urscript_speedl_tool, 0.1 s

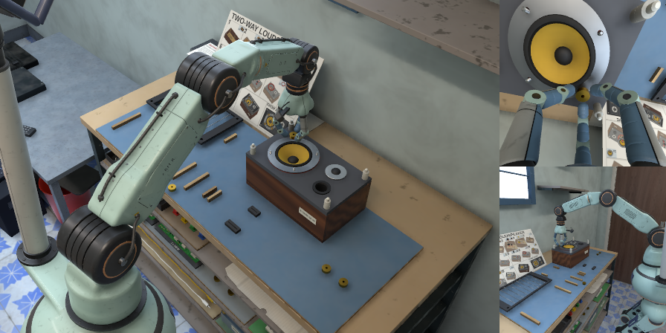R 125 955 1124, 0 100 0, -45 0 89, 28, tips 0 -22 146, 19 11 146, -19 11 147. Base. Camera 1115, 0 70 72, 100 0 0

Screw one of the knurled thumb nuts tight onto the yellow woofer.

speedl(in_tool([-0.003, -0.003, 0.005, -0.01, 0.00, -2.26]), a=5)
rq_move(205)
set_thumb([0.000, 0.000, 0.000])
set_index([0.000, 0.000, 0.000])
set_middle([0.000, 0.000, 0.000])
set_base([0.000, 0.000, 0.00])
